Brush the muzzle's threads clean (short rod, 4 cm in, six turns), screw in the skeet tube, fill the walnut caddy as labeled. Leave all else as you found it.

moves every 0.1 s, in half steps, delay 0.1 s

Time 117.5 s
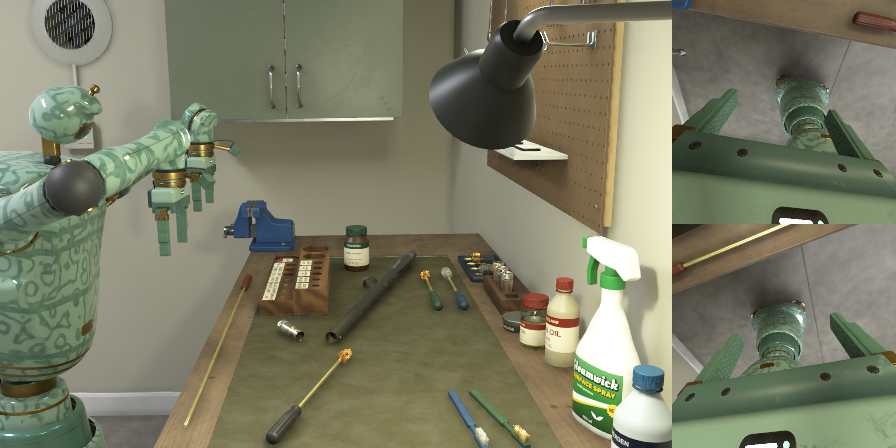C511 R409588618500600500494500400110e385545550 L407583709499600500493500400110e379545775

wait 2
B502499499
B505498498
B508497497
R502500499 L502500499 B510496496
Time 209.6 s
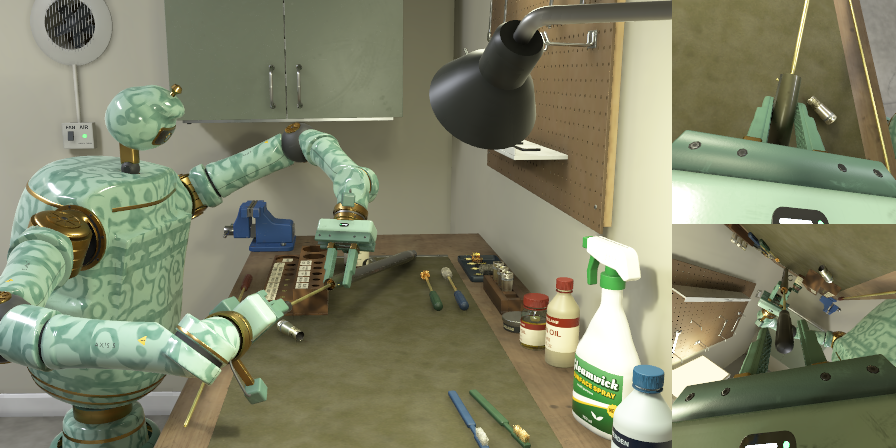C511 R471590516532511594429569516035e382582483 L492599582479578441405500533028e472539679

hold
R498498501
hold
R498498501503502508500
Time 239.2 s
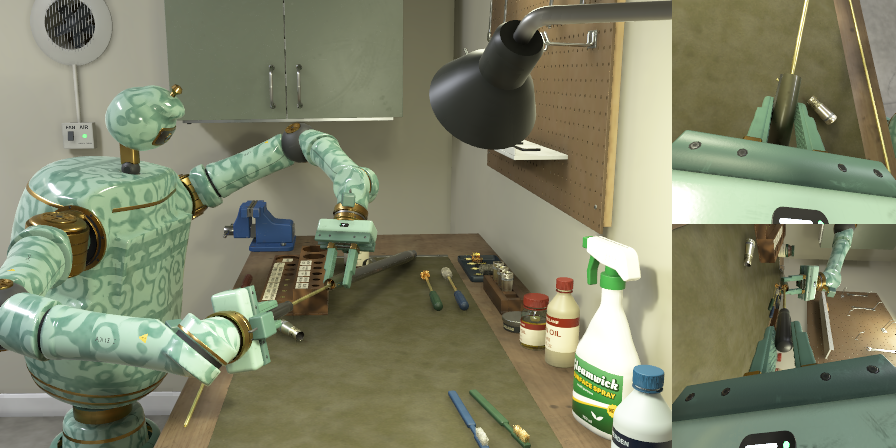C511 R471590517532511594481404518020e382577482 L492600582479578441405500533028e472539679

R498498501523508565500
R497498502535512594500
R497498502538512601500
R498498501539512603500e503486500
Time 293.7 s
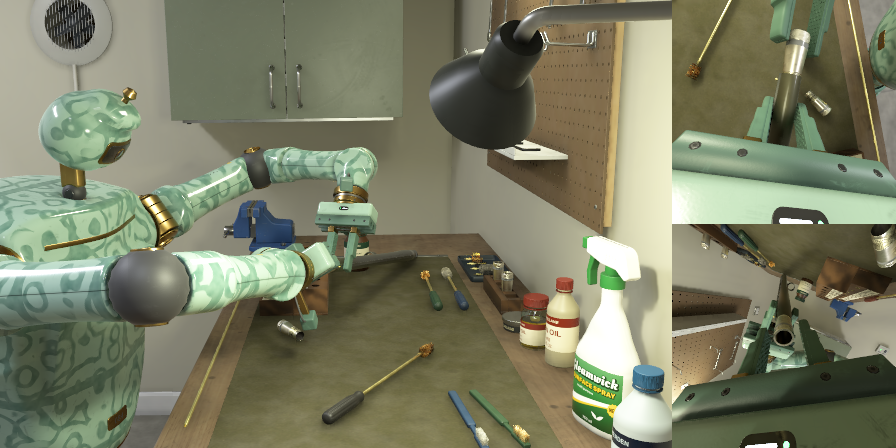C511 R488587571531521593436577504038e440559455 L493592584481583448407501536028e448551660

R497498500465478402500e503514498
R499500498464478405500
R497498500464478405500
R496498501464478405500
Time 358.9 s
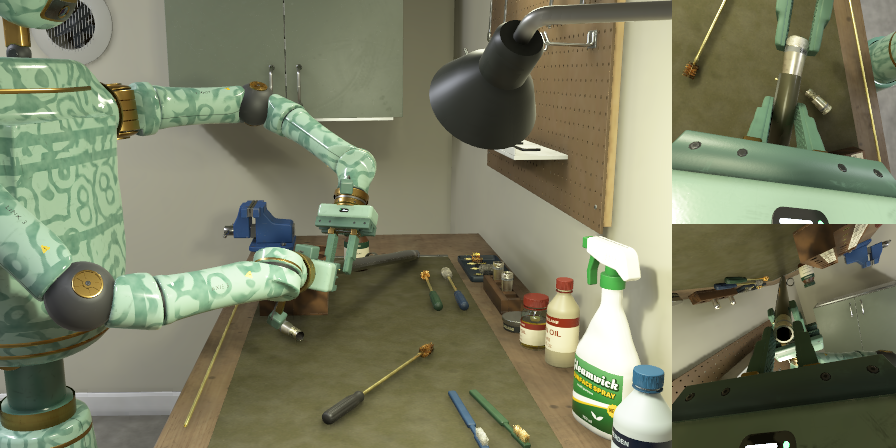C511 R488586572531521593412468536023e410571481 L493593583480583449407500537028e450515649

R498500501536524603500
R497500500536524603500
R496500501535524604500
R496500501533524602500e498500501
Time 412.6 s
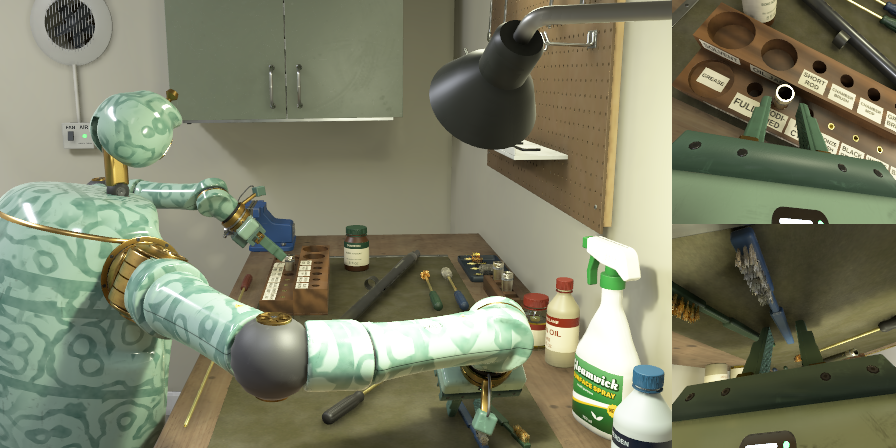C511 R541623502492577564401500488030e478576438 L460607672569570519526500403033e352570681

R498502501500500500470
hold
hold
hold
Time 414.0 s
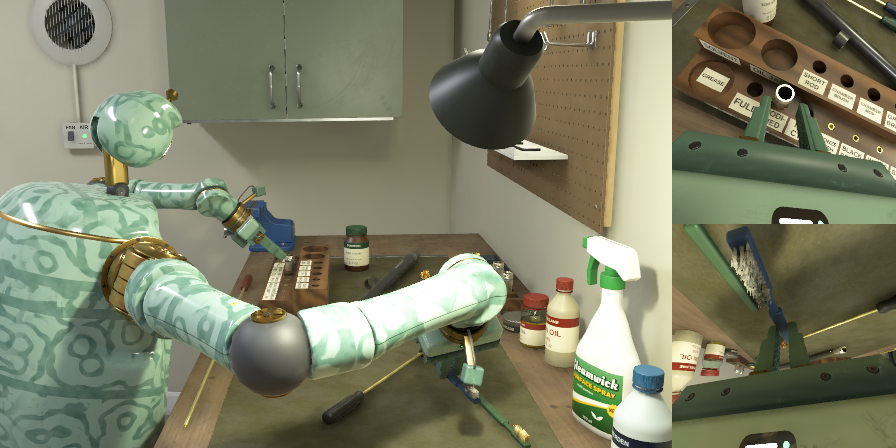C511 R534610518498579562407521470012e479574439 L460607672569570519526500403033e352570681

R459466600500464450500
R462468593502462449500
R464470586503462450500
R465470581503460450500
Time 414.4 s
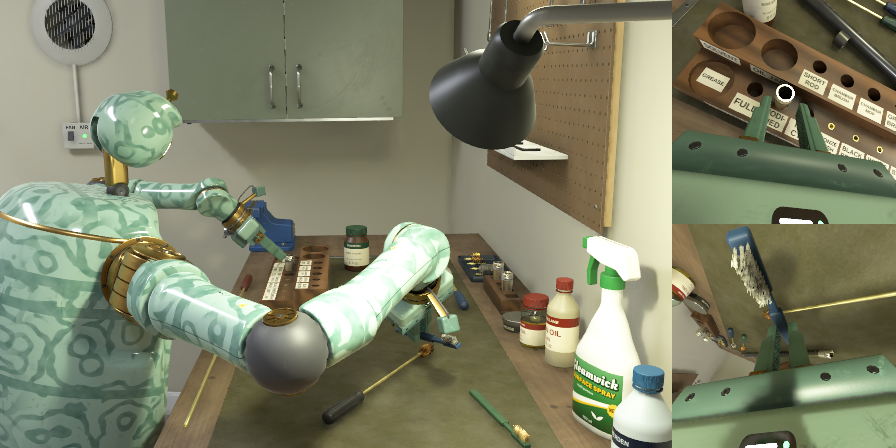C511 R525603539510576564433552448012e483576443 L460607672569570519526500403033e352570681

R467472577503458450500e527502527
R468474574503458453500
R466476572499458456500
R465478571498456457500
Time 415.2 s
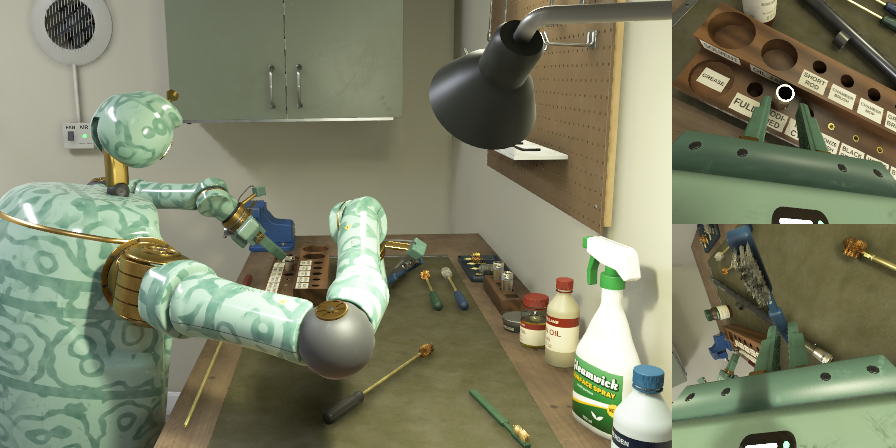C511 R509593570515567573522570432012e498578462 L460607672569570519526500403033e352571681

R462478570488458457500
R460476574488460454500
R458476578487462452500
R456476582487462452500
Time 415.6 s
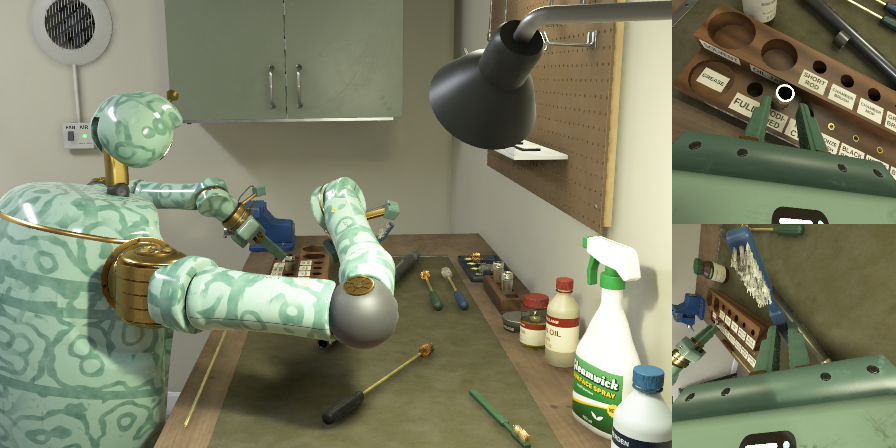C511 R500588588516568572567545442012e505572480 L460607672569570519526500403033e352571681

R451474591490462453500
R444474596491462454500
R441480601492464456500
R441492596496468461500
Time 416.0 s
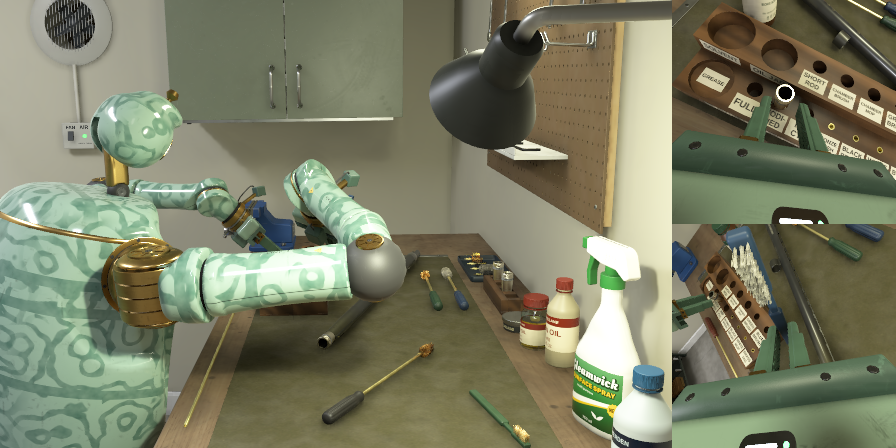C511 R488583608520567572592513463012e507562504 L460607672569570519526500403033e352571681

R457522567498476474500
R479546533500486487500
R494538509502494496500
R497514500
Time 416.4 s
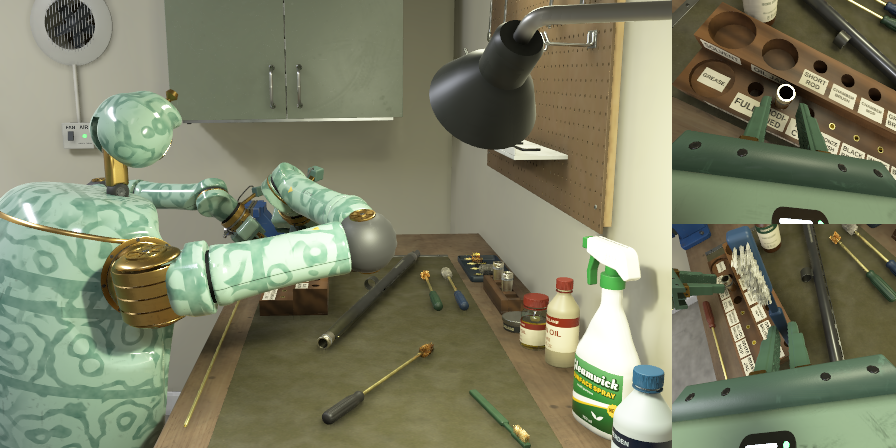C511 R482589618519564574597500474012e506563514 L460607672569570519526500403033e352571681

hold
hold
R496510505
R492520509
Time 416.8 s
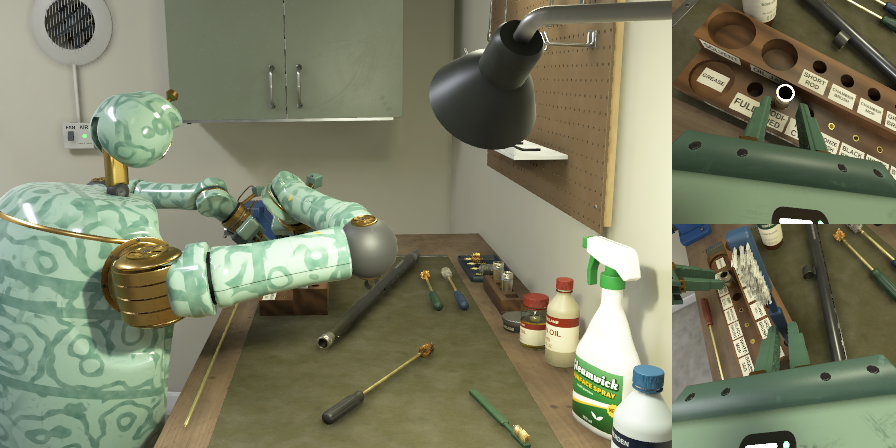C511 R481590618519564574597500475012e506564514 L460607672569570519526500403033e352571681

R493522508
R496520501
R499512498
hold
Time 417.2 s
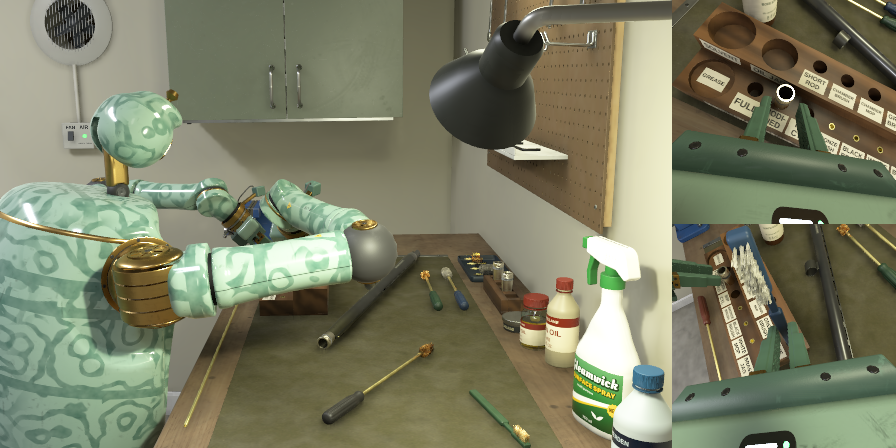C511 R480595619519564574597501475012e506566515 L460607672569570519526500403033e352571681

hold
hold
R499516498
R499534498499500498500
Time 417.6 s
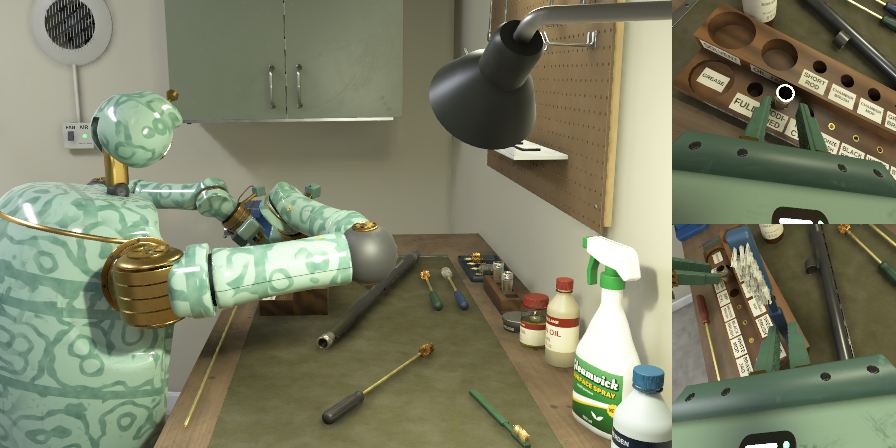C511 R480598619519564574597501475012e506567515 L460607672569570519526500403033e352571681

R499542498
R499538498
R499532498
R499522498
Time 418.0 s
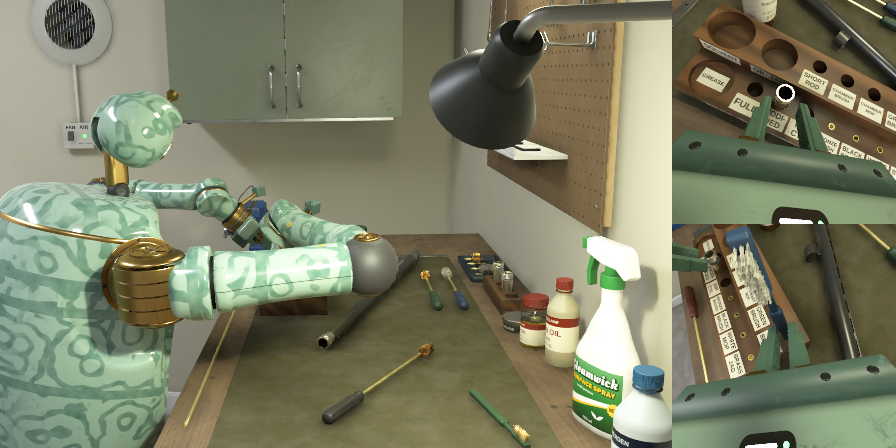C511 R480605619519564574597500475012e506572515 L460607672569570518526500403033e352571681

R499510498
R499502498500500500512
hold
R500500500
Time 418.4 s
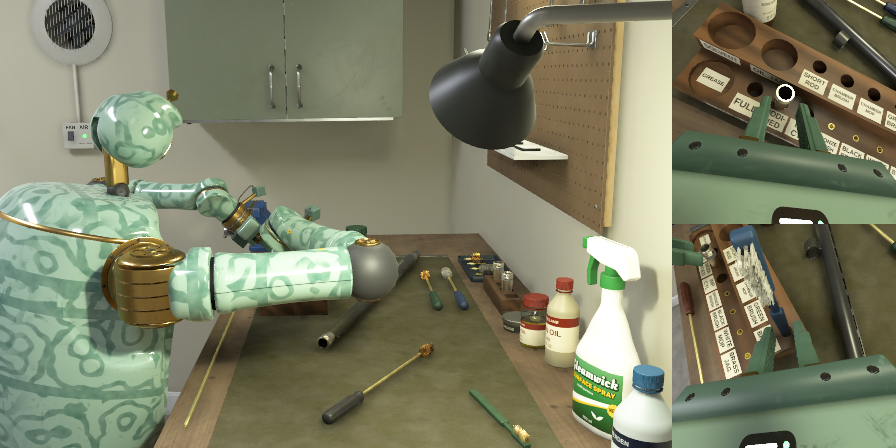C511 R480606619519564574597500475024e506573515 L460607672569570518526500403033e352571681

hold
hold
hold
hold
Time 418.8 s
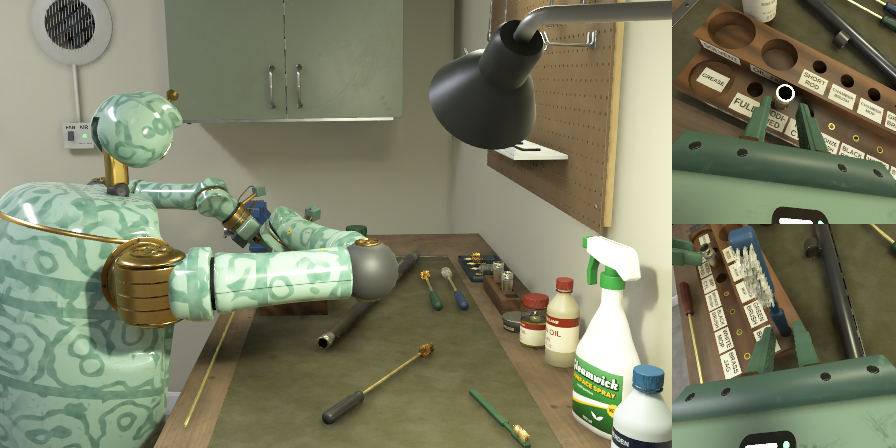C511 R480606619519564574597500475024e506573515 L460607672569570518526500403033e352571681

R497492492 L477466472498496514500
R495484484 L456434443495494531500e527454503
R493476473 L443428423495494541500e544438502
R491470467501500502500 L437438415495492546500e556430496
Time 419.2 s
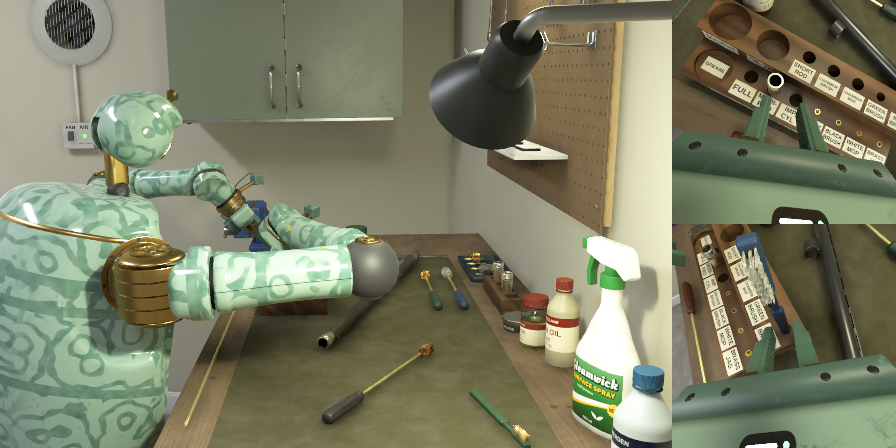C511 R479603615519564574597500475024e507570513 L451595660551584519529503405033e357563681

R493454458500500507500 L433446410497494542500
R497438452500500513500 L438452414499496536500
R497414472500498517500 L461468444498498521500
R497400500501498519500 L483488478499498508500
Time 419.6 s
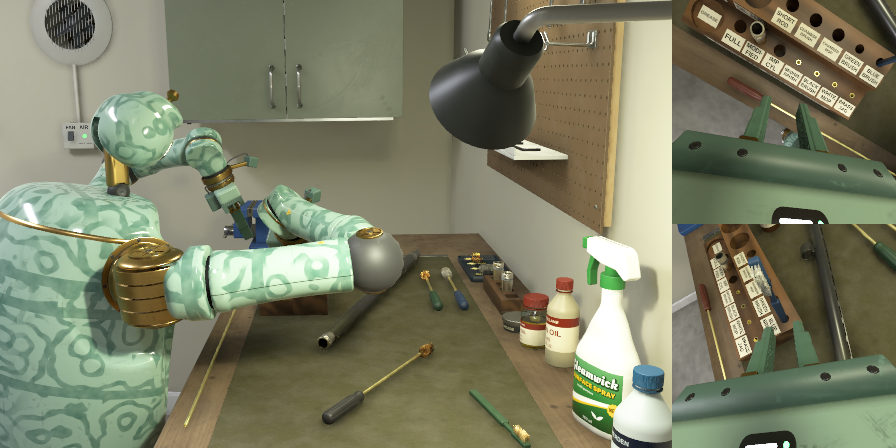C511 R479590608514565574596508475024e507564505 L441587646533592519531508405033e366551679

R500394520501500502500
R501394524500500483500
R498408521499500481500
R498426517500502487500
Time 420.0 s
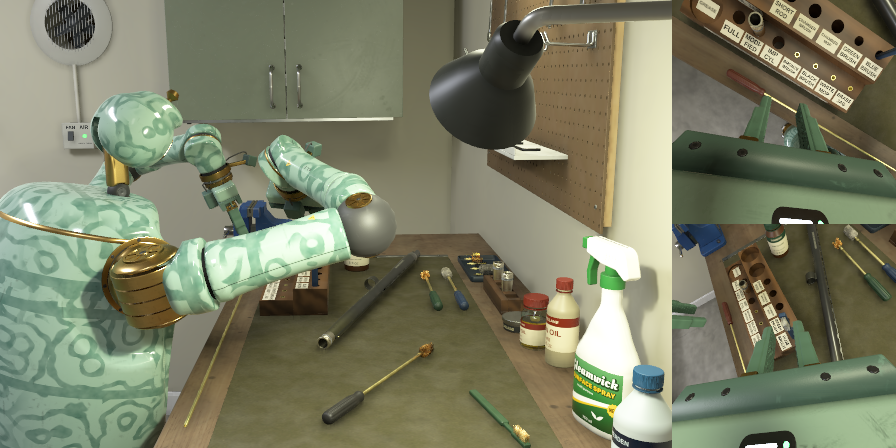C511 R479567613518565574597502475024e504550509 L441587646532593519532508405033e367550679

R497458510
R500486503500500497500
R500498500
hold
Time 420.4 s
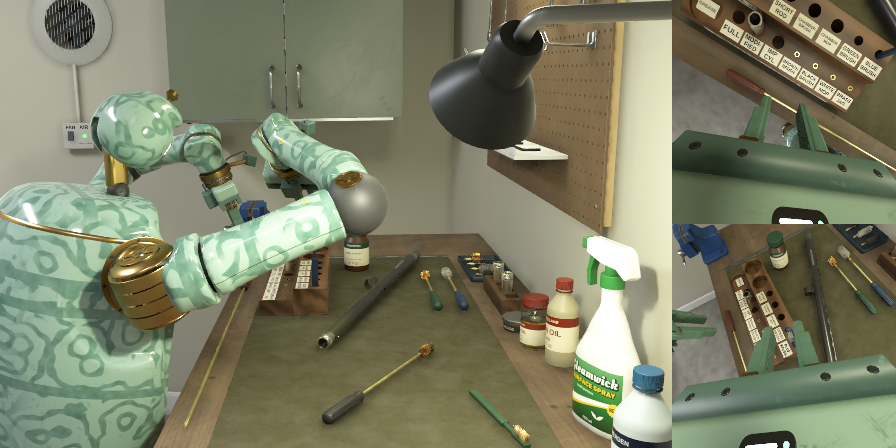C511 R479564614519564574597500474024e502546511 L441588646532593519531508405033e367550679

B500501501
B504505510
B509513525
B513520538
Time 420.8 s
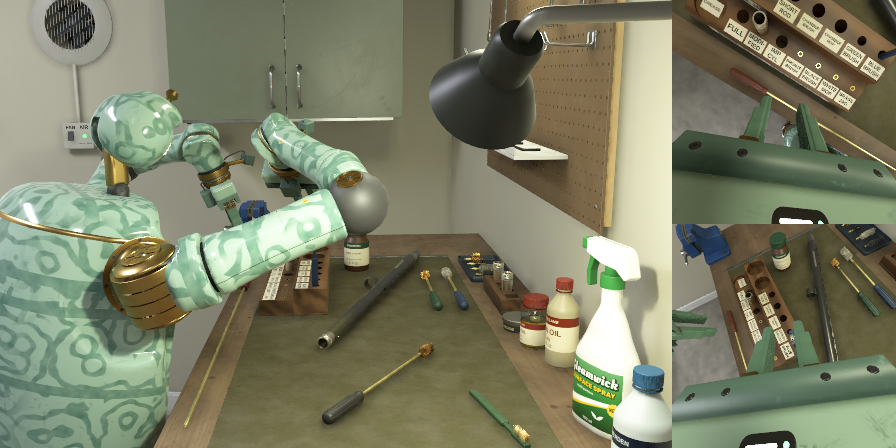C511 R477564619517564575597500478024e503546518 L438587650531593520535509407033e362550682

B514522542
B512518535
B507510520
B504506511
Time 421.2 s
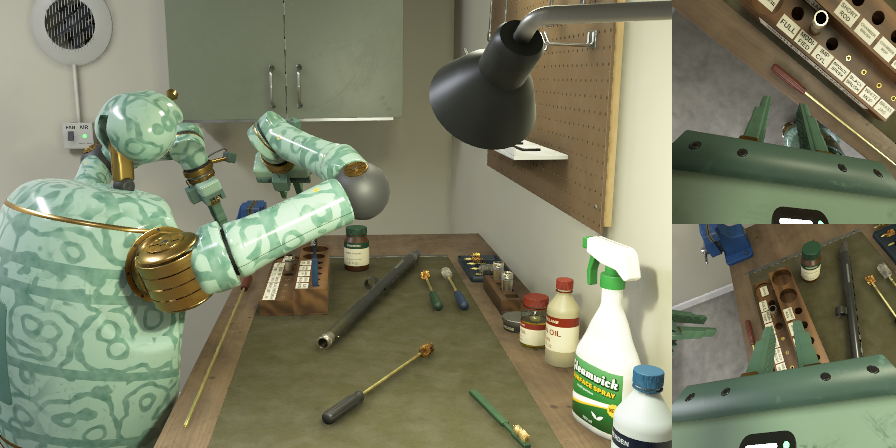C511 R468564639509564576599500488024e505546540 L426588666530593522544508410033e348550689

B506508516
B512514529
B515518538
B515518539
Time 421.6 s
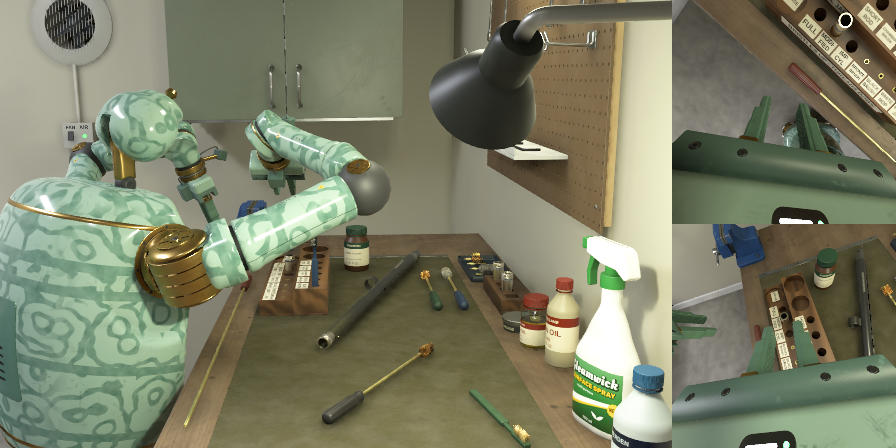C511 R461564652503564577600500495024e506546557 L418588676527593525551508414033e338550693

B512514530
B507507515
hold
hold
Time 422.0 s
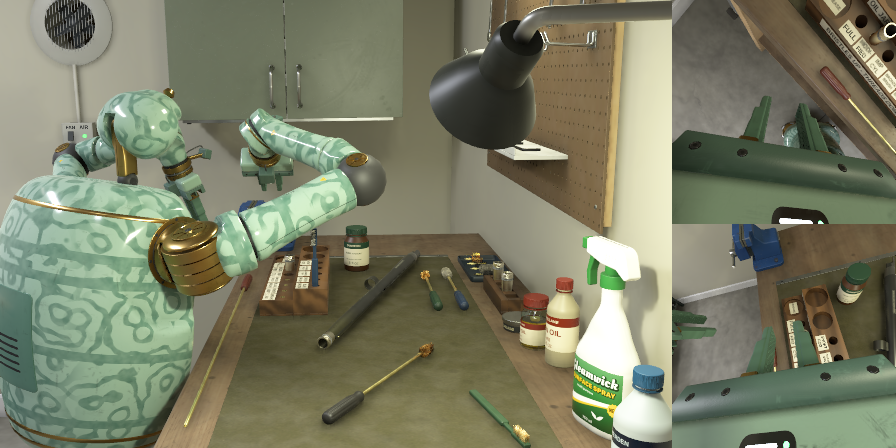C511 R456564662499564577600500501024e505546569 L411588683526593526555508417033e330550695

hold
hold
hold
hold
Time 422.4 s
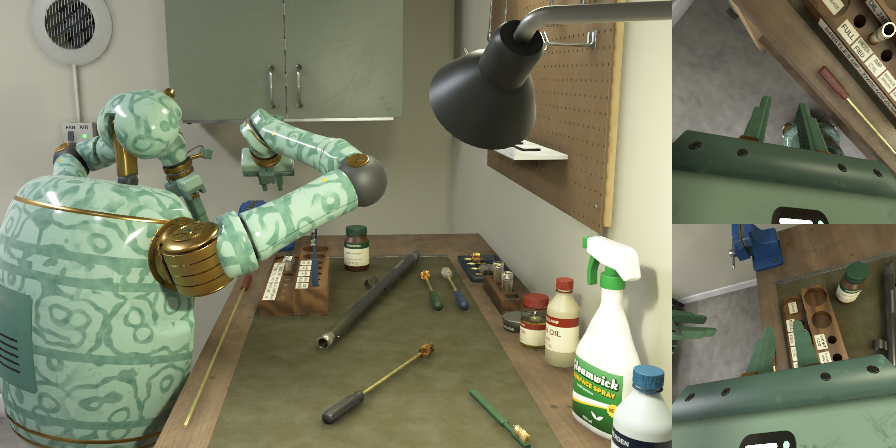C511 R456564662499564577600500501024e506546569 L411588683526593526555508417033e330550695

hold
hold
R517482482500508500538
R539468461499516498500
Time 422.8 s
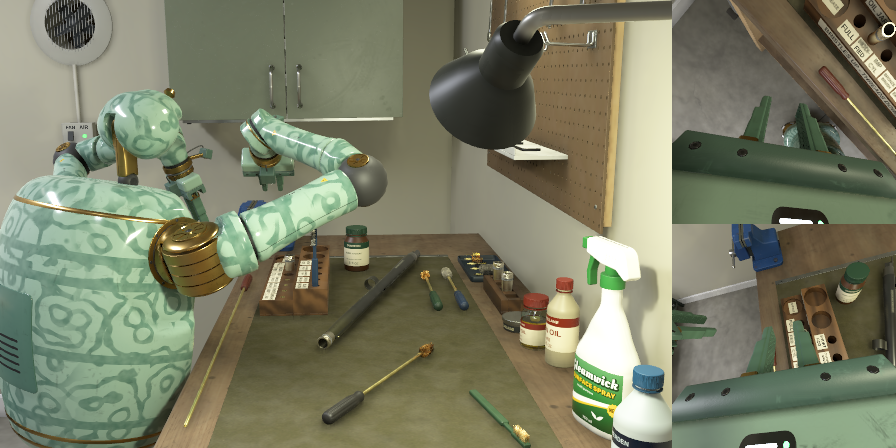C511 R458562659502564577600500497041e506545567 L411588683526593526555508417033e331550695

R564476438496528498500
R583494421494538495500
R592508416490546493500
R594512415487552490500
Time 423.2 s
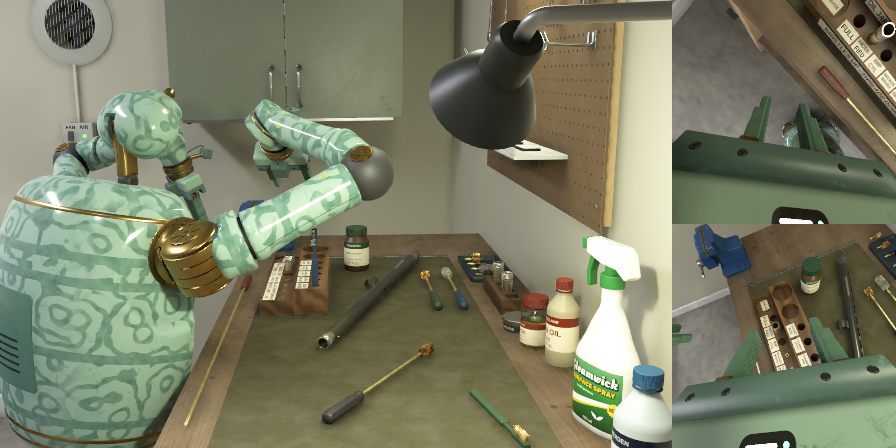C511 R474560646523567571596496473062e508540553 L411588683526593526555508417033e330550695

R589512419483556488500
R584514422483558488500
R581514425482560489500
R576512428480560490500
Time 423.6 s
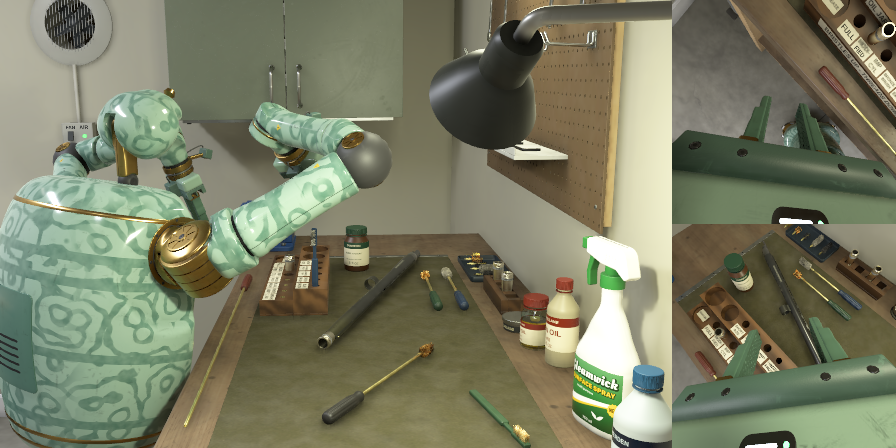C511 R493563630554570547576483438062e505533544 L411588683526593526555508417033e330550695

R577512426480562490500
R578512424481560491500e482474496
R582514419485560496500
R585516417488558501500
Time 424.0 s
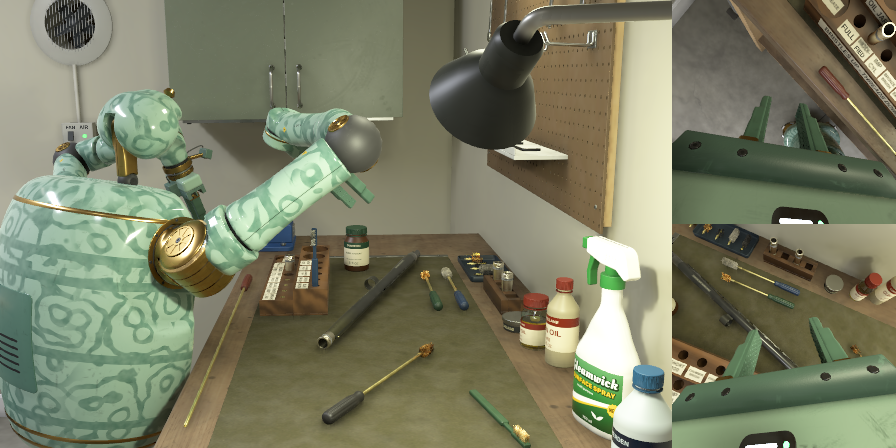C511 R513567612571571506537470412062e501527542 L411588683526593527555508417033e330550695

R589516419498548504500
R590516420506538505500
R593518424514528505500
R595520427520522503500e522558422
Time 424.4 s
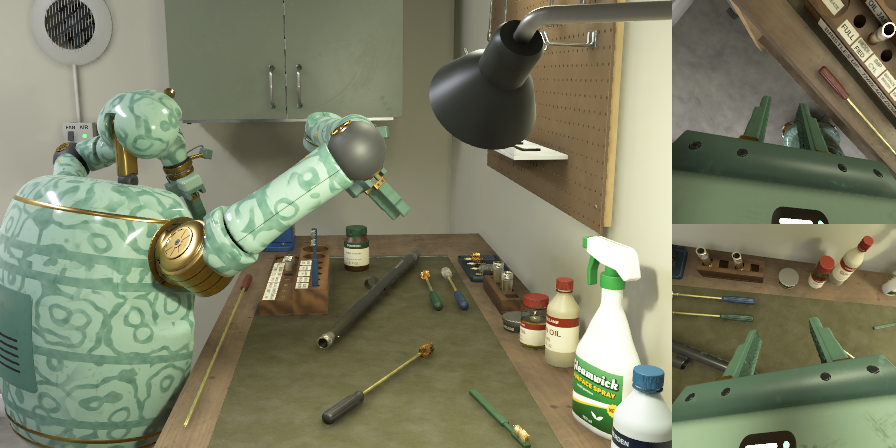C511 R533570596567574492515477404062e504532530 L411588683526593526555508417033e330550695

R594522433523516501500e520570420
R596524431524512499500
R594526435522510499500
R594532438518510497500
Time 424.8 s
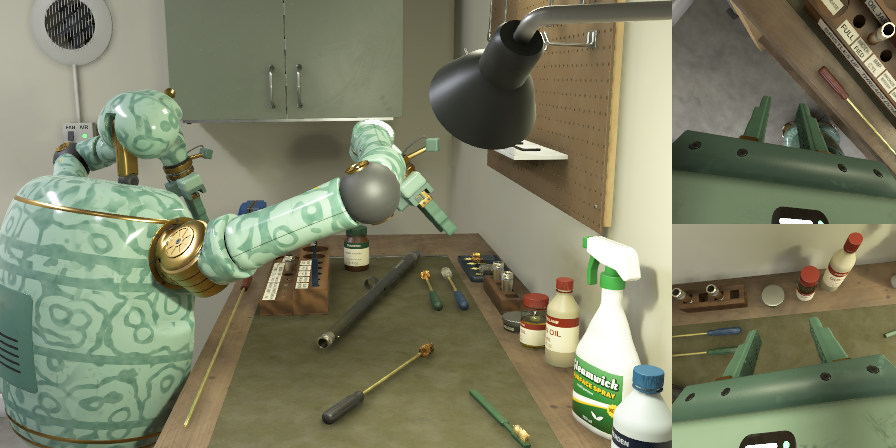C511 R552575584566575499507492401062e507547513 L411587683526593526555508417033e330550695

R593540441512512496500
R591550445509514496500
R572556459506516498500
R548554474502514499500
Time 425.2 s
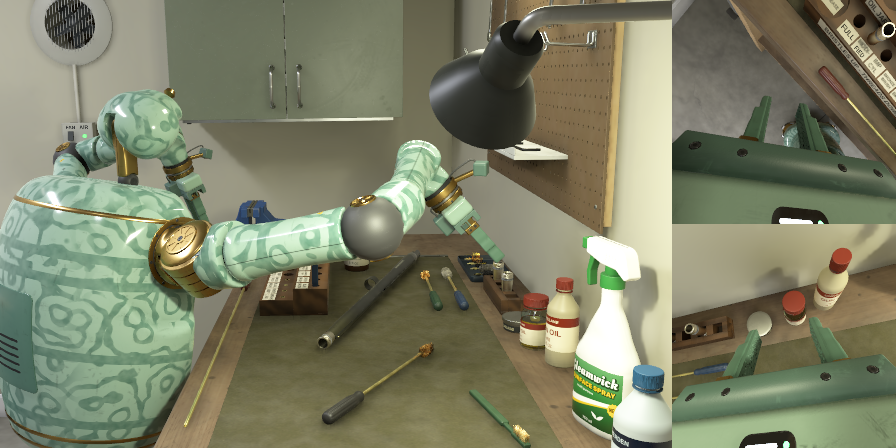C511 R572587573566575497496500400062e508556508 L411587683526593527555508417033e330550695

R526532488
hold
R500500500502500499500
hold
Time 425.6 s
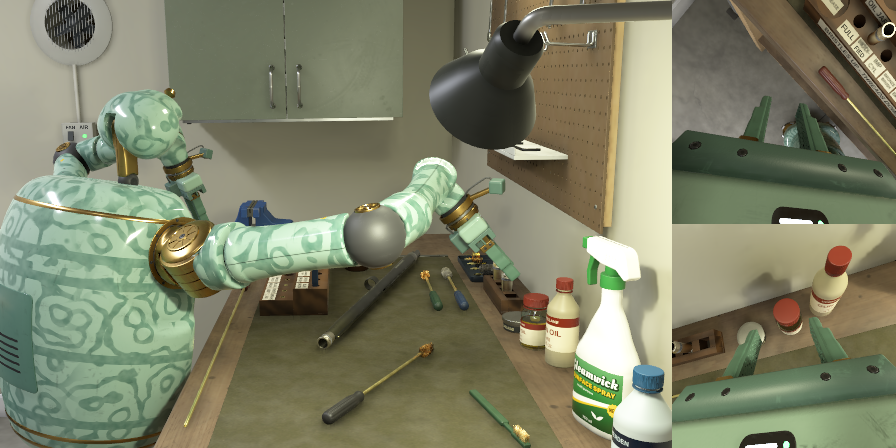C511 R574590572567574496494500400062e508558508 L411587683526593527555508417033e331550695

hold
hold
R499498498
R512512496
R533534491
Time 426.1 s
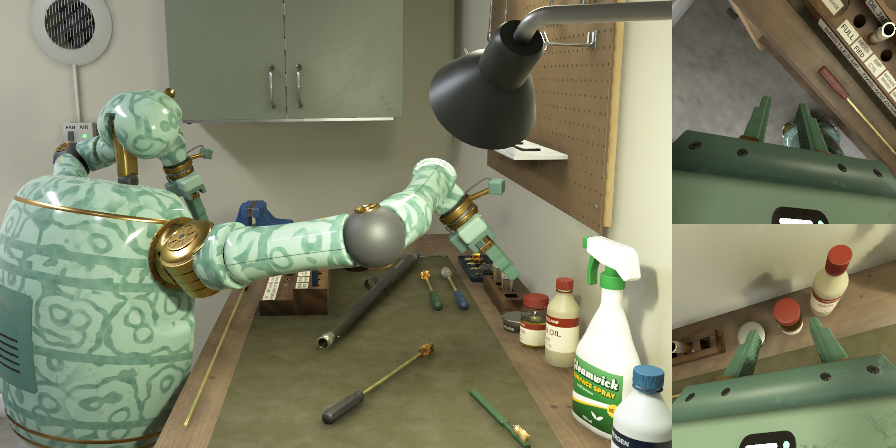C511 R575591572567574496494500400062e509558508 L411587683526593527555508417033e331550695

R544550489
R546550491
R536540495
R525528497
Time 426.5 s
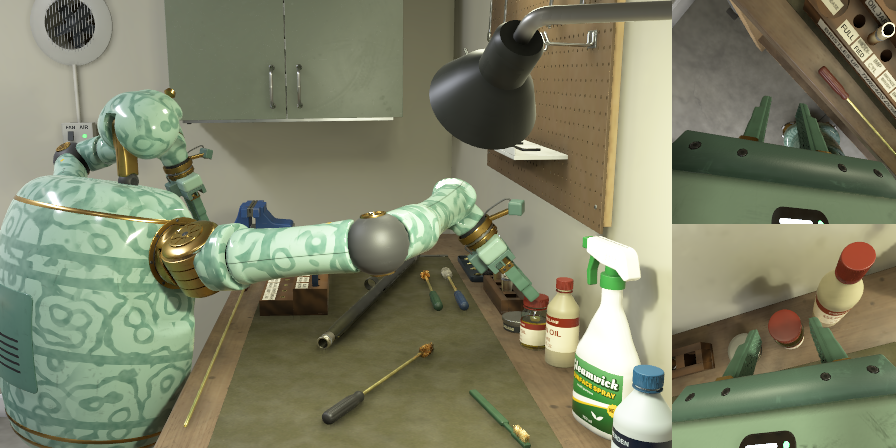C511 R584601571567574496494500400062e510562510 L411588683526593527555508417033e331550695

R513516498
R509510498
hold
R502500499
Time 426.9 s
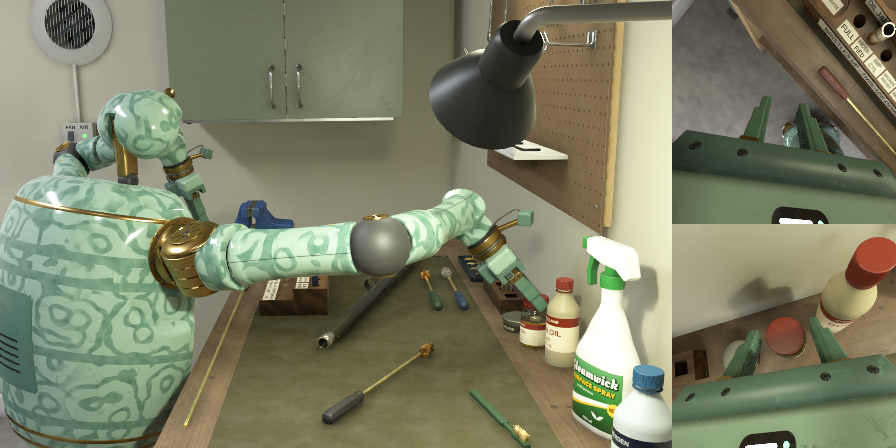C511 R587604570567574496494500400062e511562511 L411588683526593527555508417033e330550695

hold
R499498498500500500460
R499500498500500500460
R500500500500500500460
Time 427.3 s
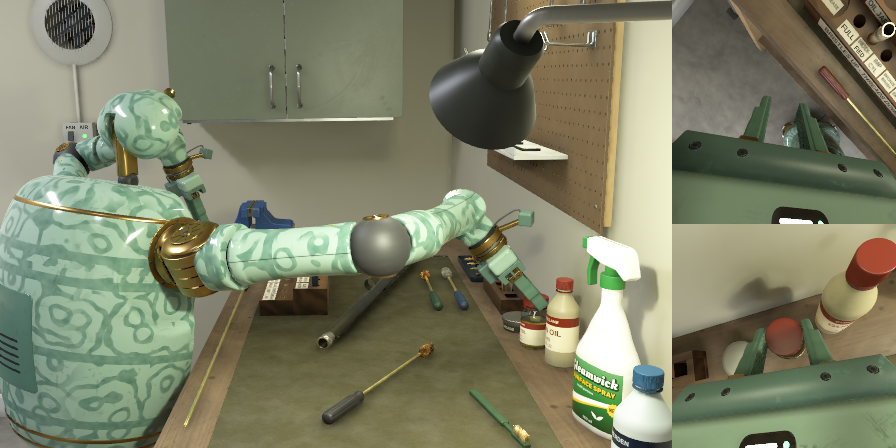C511 R587604570567574496494500400043e511562511 L411588683526593527555508417033e331550695

R500500500499500498490
R500500500499500498490
R500500500500500500490
hold
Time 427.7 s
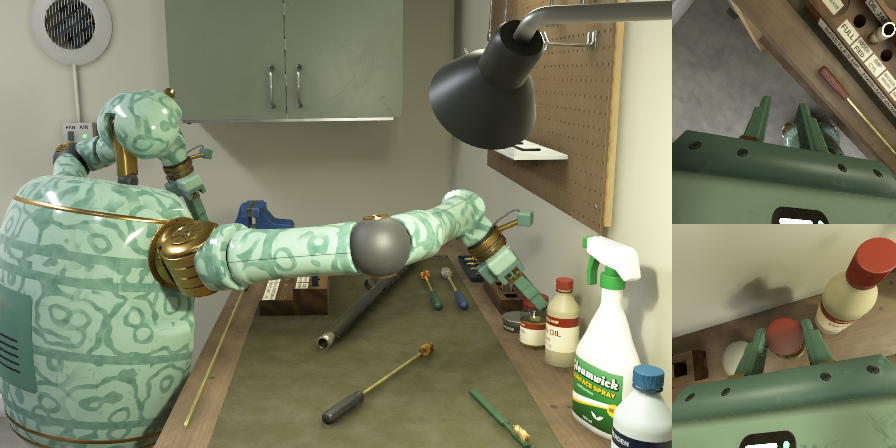C511 R587604570567574496494500400043e511562511 L411588683526593527555508417033e331550695

hold
hold
hold
R499488498
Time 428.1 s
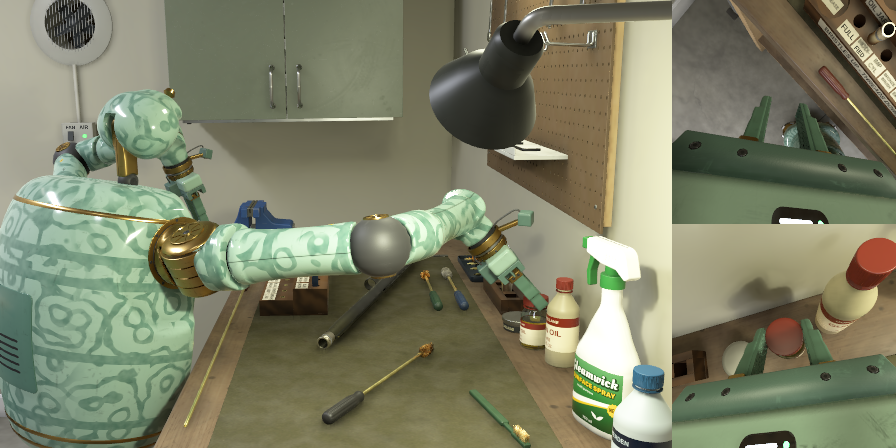C511 R587604570567574496494500400043e511562511 L411588683526593527555508417033e331550695

R498474501
R490454513
R473442527500496500500
R451440554500492500500
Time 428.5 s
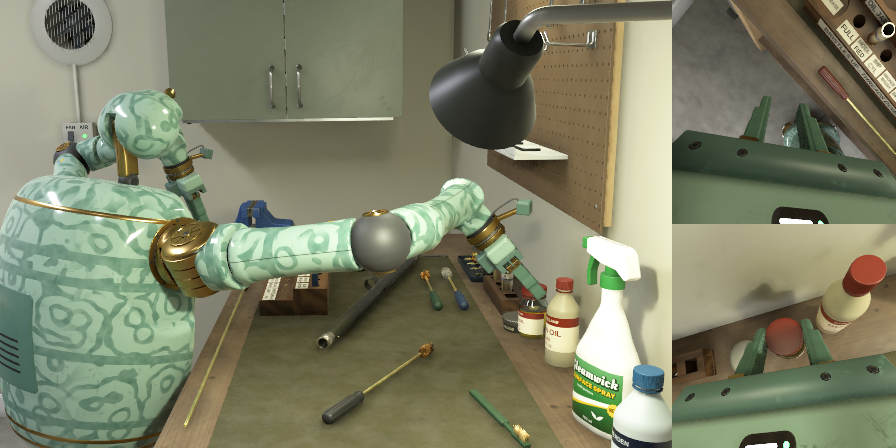C511 R584596573567574497495500400043e510559512 L411587683526593527555508417033e331550695

R430448577500490500500
R421458588500488500500
R418464591500486500500e502458543
R416470592500486500500e501458549
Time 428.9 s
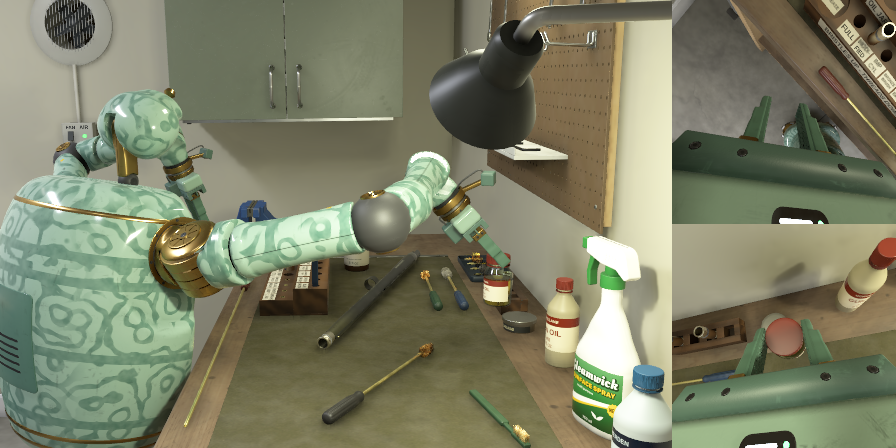C511 R565586593567574503505499400043e511552519 L411587683526593527555508417033e331550695

R413472594500484500500
R414476596501482502500
R416478595501482502500
R416480592500482500500
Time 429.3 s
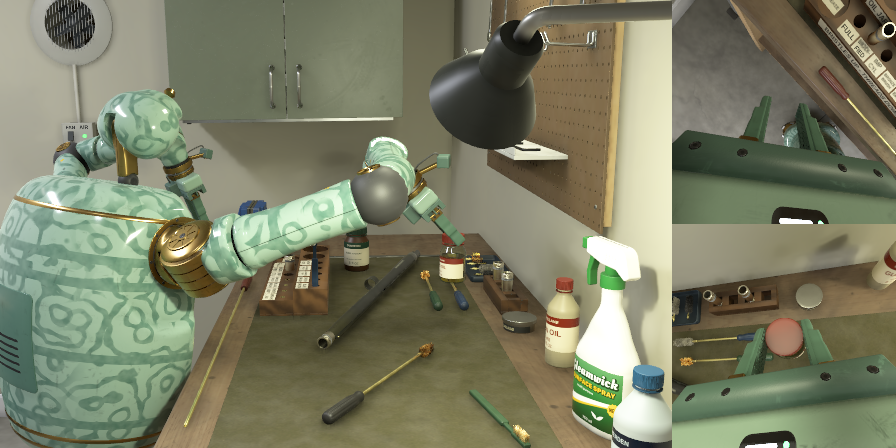C511 R549581610566575510516500401043e511545532 L411588683526593527555508417033e331550695

R413480594502480499500
R415482593503478500500
R414484596501478502500
R414486596500478500500
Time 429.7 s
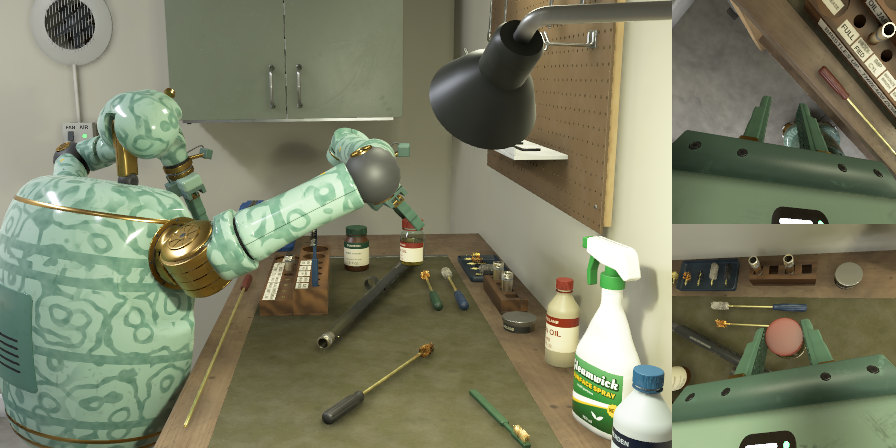C511 R528578633563575521532500405043e508539547 L411587683526593527555508417033e331550695

R414488596500480500500
R416488592500480500500
R414488592503482500500e472498583
R415492590503484500500e466500582
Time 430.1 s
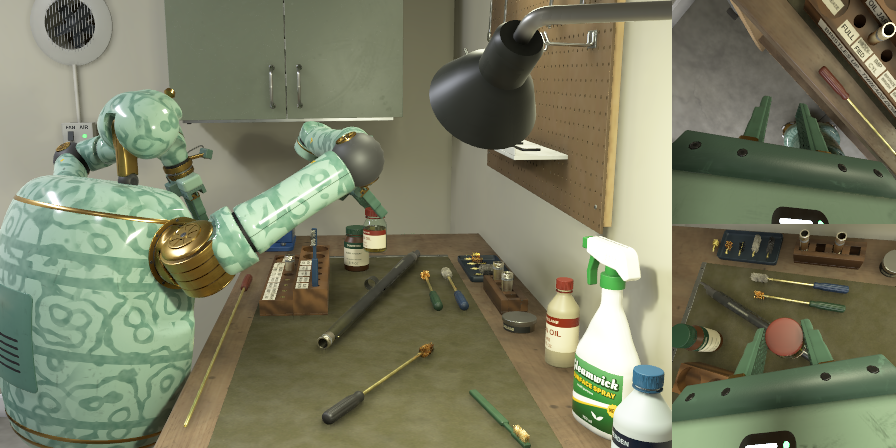C511 R509576653559575530545500411043e502536565 L411588683526593527555508417033e331550695

R415494593500484500500e457500587
R415494593502484499500e450500584
R412498593502486499500
R415508590502488499500
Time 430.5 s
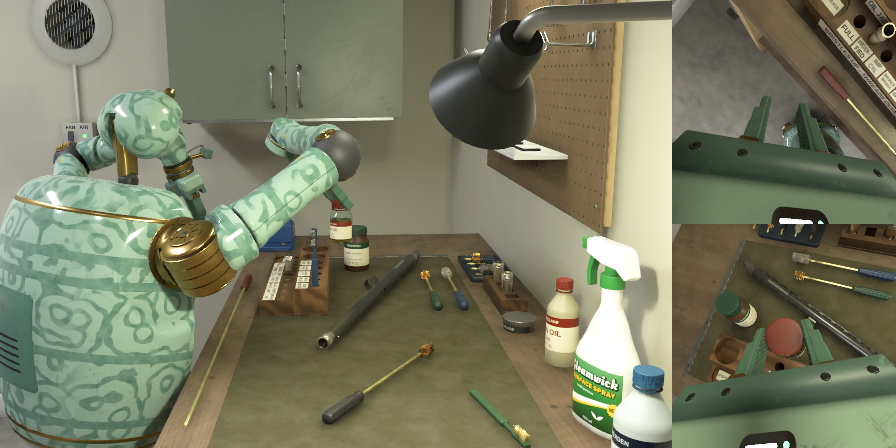C511 R492576670556575535553500415043e491536584 L411588683526593527555508417033e331550695

R423516584502490499500
R445536561500492500500
R471550531500494500500
R493536510
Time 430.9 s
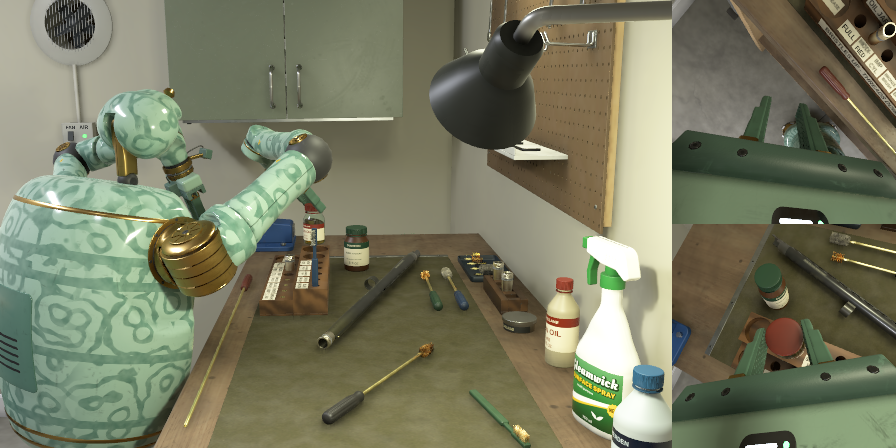C511 R479583684554575538558500419043e481541596 L411588683526593526555508417033e331550695

R500512500
hold
hold
hold
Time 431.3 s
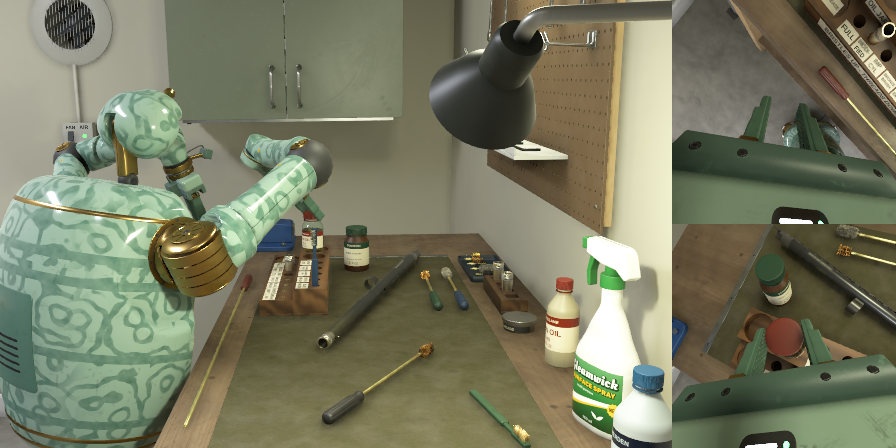C511 R479585684554575539559500419043e481542597 L411588683526593526555508417033e330550695

hold
R501506502
R501514504
R500518503
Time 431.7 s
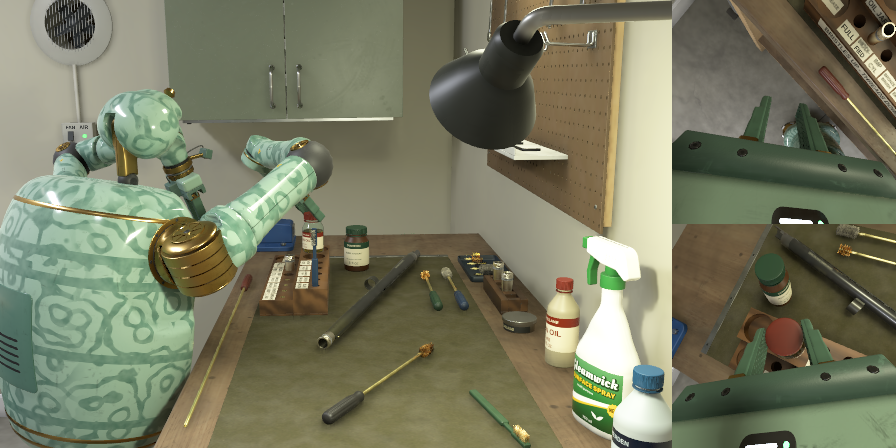C511 R479588685554575539558500419043e481543597 L411588683526593526555508417033e330550695

R500516500
R500514497
R499512498
R499506498
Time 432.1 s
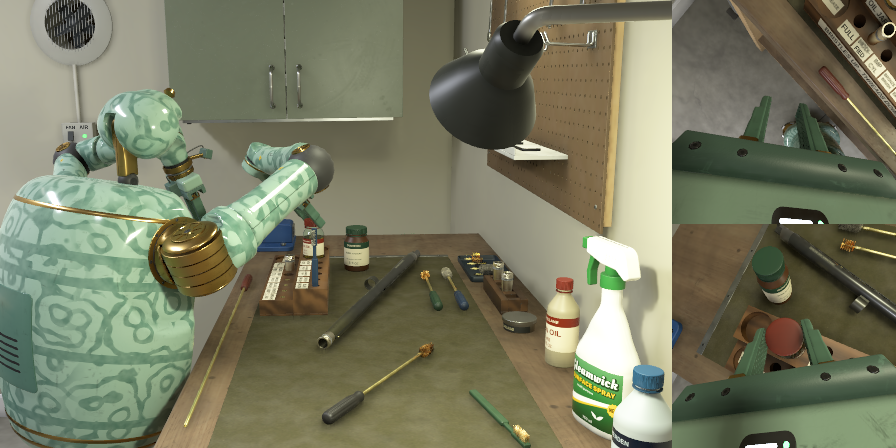C511 R479591685554575539558500419043e482545598 L411588683526593526555508417033e330550695

hold
hold
hold
hold
